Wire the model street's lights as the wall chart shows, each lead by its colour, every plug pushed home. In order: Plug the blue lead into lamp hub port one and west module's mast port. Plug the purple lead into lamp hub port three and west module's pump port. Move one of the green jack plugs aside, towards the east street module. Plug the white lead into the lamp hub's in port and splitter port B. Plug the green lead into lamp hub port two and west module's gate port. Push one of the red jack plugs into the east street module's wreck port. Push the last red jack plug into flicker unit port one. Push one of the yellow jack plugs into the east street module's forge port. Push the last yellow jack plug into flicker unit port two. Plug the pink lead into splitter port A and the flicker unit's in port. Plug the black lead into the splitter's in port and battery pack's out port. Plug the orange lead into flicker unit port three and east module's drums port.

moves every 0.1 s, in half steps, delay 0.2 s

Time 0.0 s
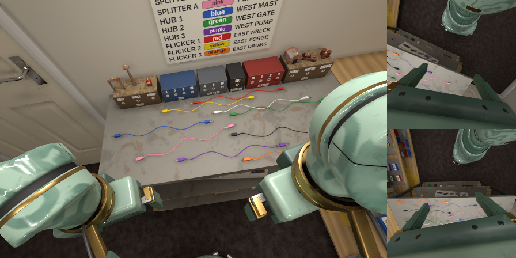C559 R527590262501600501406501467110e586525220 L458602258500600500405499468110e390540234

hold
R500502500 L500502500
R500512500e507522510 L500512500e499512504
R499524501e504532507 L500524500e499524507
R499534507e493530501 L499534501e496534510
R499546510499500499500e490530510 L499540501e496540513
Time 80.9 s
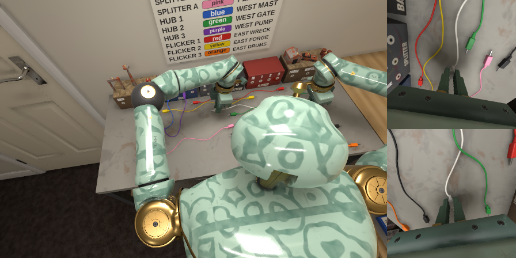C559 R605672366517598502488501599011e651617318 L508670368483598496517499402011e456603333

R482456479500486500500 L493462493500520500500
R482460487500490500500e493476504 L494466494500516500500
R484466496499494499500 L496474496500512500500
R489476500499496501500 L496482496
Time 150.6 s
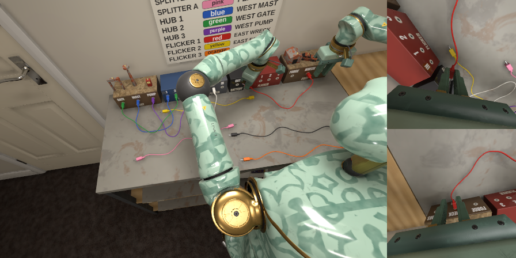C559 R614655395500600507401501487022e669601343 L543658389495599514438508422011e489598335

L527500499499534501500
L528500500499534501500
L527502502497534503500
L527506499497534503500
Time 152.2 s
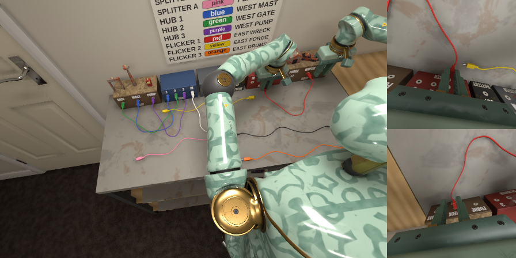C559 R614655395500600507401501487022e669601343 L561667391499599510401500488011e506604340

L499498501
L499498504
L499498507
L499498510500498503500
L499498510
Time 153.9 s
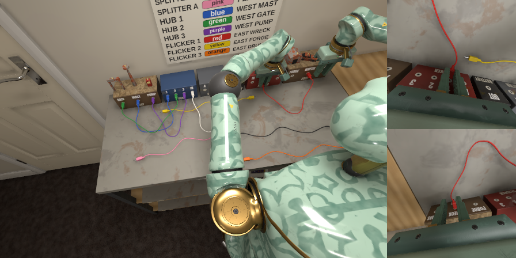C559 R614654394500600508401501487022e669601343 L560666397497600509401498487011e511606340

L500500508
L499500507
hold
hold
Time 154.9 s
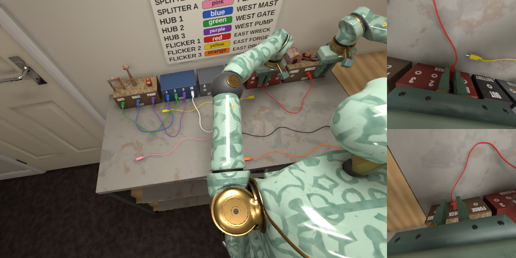C559 R614654394500600508401501487022e669601343 L560666398497600509401498487011e513606340

hold
L499500510
hold
L499500507
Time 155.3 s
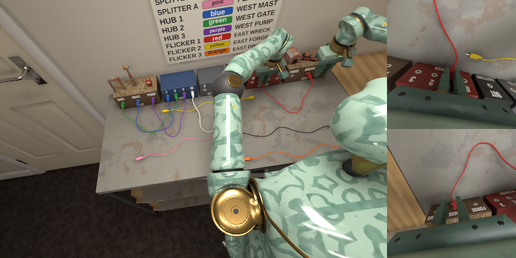C559 R614654394500600508401501487022e669601343 L560666399497600509401498487011e513607340

L500500508
L499500510
hold
hold
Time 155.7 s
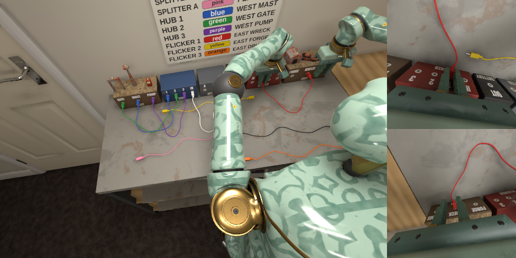C559 R614654394500600508401501487022e669601343 L560666399497600509401498487011e513607340

hold
L498500513
hold
hold
hold
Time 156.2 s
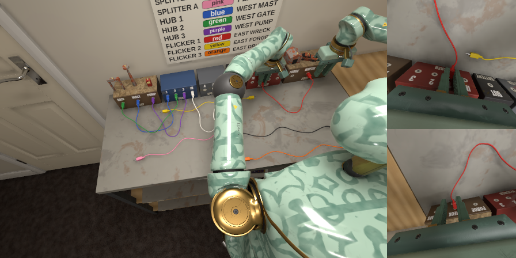C559 R614654394500600508401501487022e669601343 L560666399497600508401498487011e514607340

L499500510
L499500507
L500500506
L500500503
hold
L500500500
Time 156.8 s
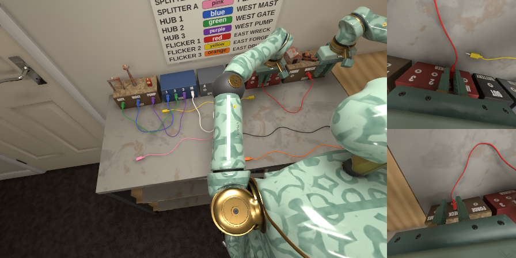C559 R614654394500600508401501487022e669601343 L560666399497600509401498487011e513607340

hold
hold
hold
hold
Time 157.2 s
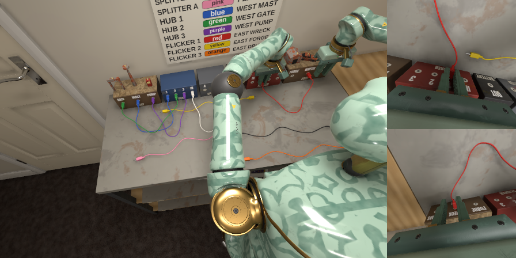C559 R614654395500600508401501487022e669601343 L560667399497599510401498487011e512606340

L501500499
hold
L500500497
hold
L501500496
hold
L500498497500500500500
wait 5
L500500497499500499515
L500500497499500499511
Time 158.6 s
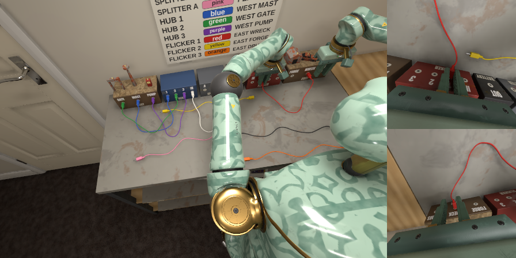C559 R614655395500600507401501487022e669601343 L560667399497599510401499487011e512606340

hold
L500498500
L500496500
L500490497
L500480494
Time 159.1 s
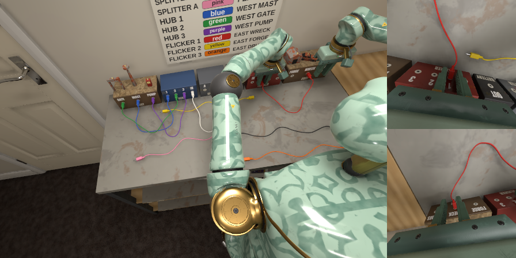C559 R614655395500600507401501487022e669601343 L560667399498600510401499487022e512607340

L501470490
L502464484
L502464476
L502466470
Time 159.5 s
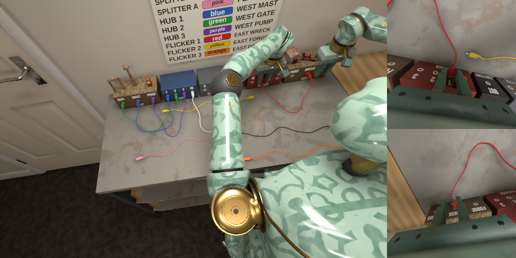C559 R614655395500600507401501487022e669601343 L560662398498599510401499487022e511603339

L502472470
L503480472
L503486477
L503492483
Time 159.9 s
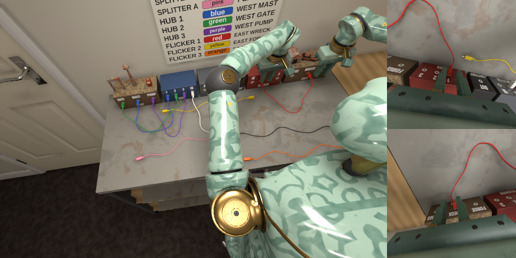C559 R614655395500600507401501487022e669601343 L561655392498599510401499487022e507598337

hold
L500498497
hold
hold
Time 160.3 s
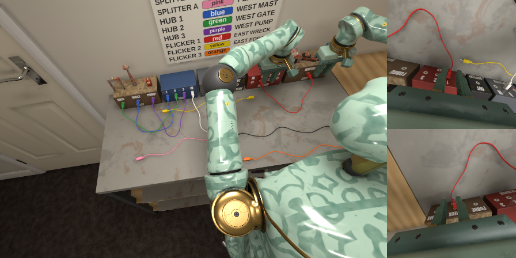C559 R614655395500600507401501487022e669601343 L561654389498599510401499487022e507597337

R494498497 L483498494
R490496496 L463498491
R480496494 L444498488
R473496493 L431500487500498500500
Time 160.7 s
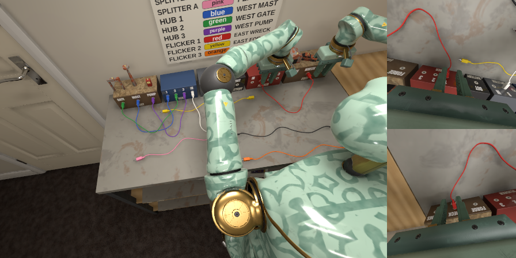C559 R614655394500600507401501487022e669601343 L559654389498599510401499487022e505596337

R468496490 L419500487
R462496490 L414498487500498500500
R456498490 L414496484501496501500
R451498490 L412498482
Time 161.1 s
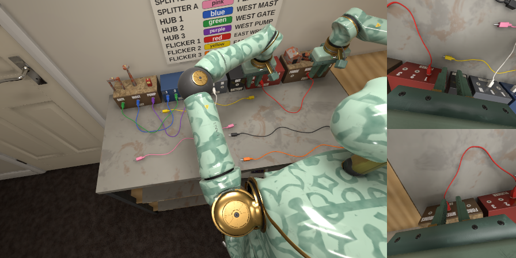C559 R607654393500600507401501487022e666600344 L543654386498599510401499486022e491595334

R442498490 L412498485499496501500
R435500491500502500500 L412498485500496500500
R427502491501510501500 L417498484501494501500
R422502492501520501500 L424498485501494501500
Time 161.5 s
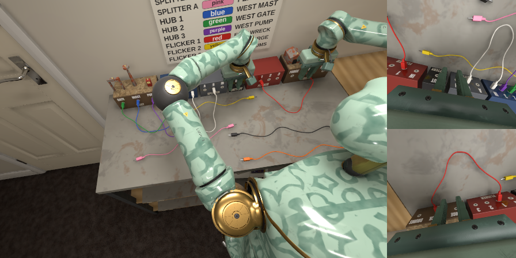C559 R594654391501600507401501488022e656599349 L521654382498599511401499483022e471594325

R431504492503528500500 L436496490501494501500
R438504494503532500500 L449498491
R448504495503532503500 L462498493499496501500
R453504495503532503500 L469498494501496501500
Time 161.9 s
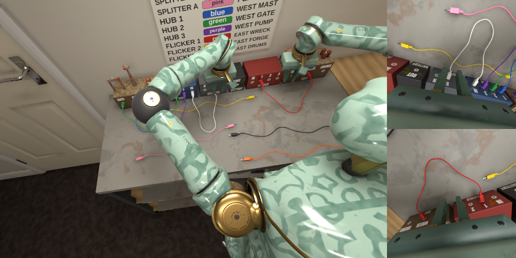C559 R580655389502600508400502504022e646600352 L508654380497599512402499480022e463595319

R458504497503534500500 L472498494501496501500
R459504495503534500500 L476498493500496500500
R462506495503534500500 L480498494500494500500
R466506497504532501500 L483498497501496501500
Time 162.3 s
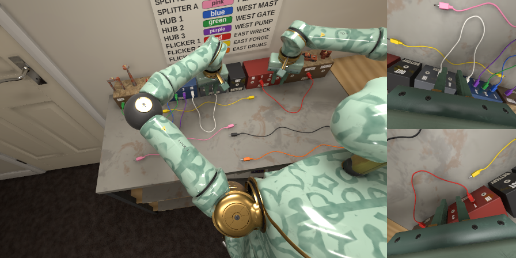C559 R570656389504599509404501530022e636600354 L501654379496599512403499477022e459595315

R467504498504532501500 L486498497501496501500
R469504497503532500500 L487498496
R470506496503532500500 L489498497500496500500
R472506497501534501500 L489498497503496500500
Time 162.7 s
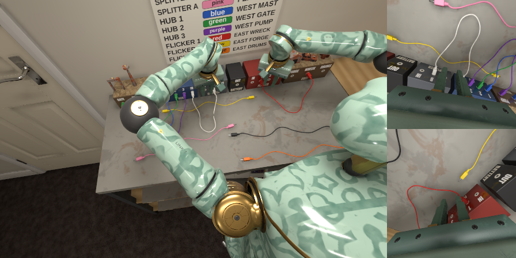C559 R562657388506599510415500553022e627601354 L498654378495599513404499474022e457596313

R475506497503534503500 L492498497
R475506497504532501500 L492498497500496500500
R477508497503532500500 L493498499500496500500
R480508497503532500500 L494498497501496501500
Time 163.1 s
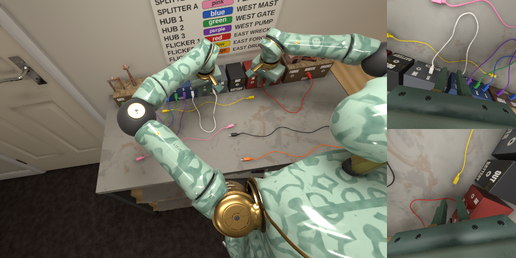C559 R555659388508599510433498575022e618603354 L495654378495599514404499471022e455596312

R480508497503532500500 L494498497
R480510497503532500500 L496498499500498500500
R483512497503534500500 L496500499501496499500
R483512497503534500500 L497500497503496500500
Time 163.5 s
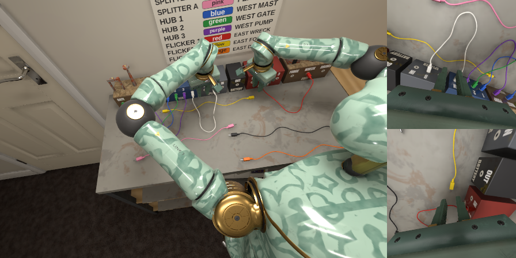C559 R552661387511599509451497587022e613605353 L494653378494599514405499469022e454596311

R486512497504532501500 L499498499501496501500
R487514498504532501500 L499498499500496500500
R490518499501528501500 L499498499500496500500
R493522499501520501500 L499498499503496500500
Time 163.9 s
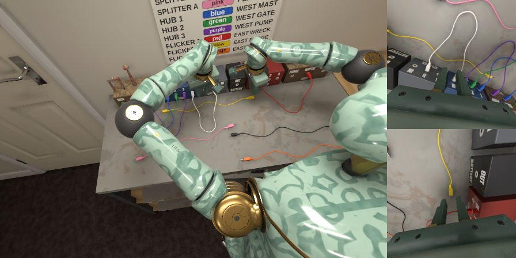C559 R548664387513599509475495597022e608607353 L493654378494599515406499466022e454596311

R496522499501510501500 L499498499503496500500
R497522500500504500500
R500514500 L501498499500498500500
hold
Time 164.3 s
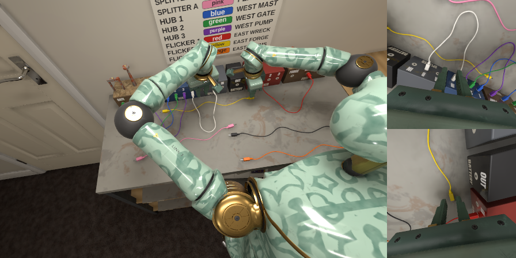C559 R547669387513599507488494599022e606610353 L493653378493599516407500463022e454596310

hold
hold
R500500500 L499500499
R500502500
R503506500
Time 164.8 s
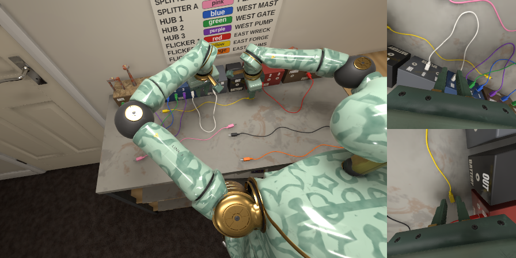C559 R547670387513599507488494599022e605612353 L493653378493599516407500463022e454596310

R504508499e506512503
R504508499
R503508500501498499500
R503510500
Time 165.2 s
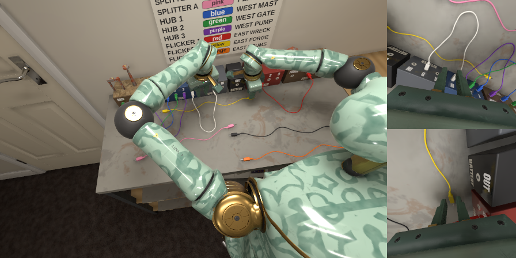C559 R547672387513599507488494599022e606613353 L493654378493599516407500463022e454596310

R501510499
R501510499
R503510500
R503510500
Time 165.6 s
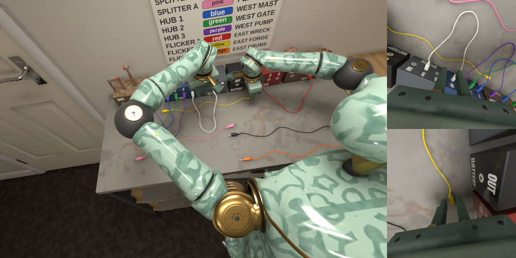C559 R548674387514599508487494599022e606614353 L493654378493599516407500463022e454596310

R503508500
R501506499
R501504499
hold
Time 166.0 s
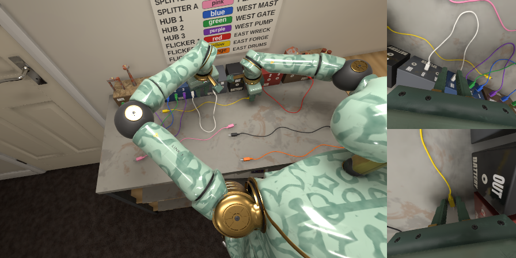C559 R548677388514599508487494599022e607616354 L493654378493599516407500463022e454596310

hold
hold
R499498499501500501478
hold
R501498499
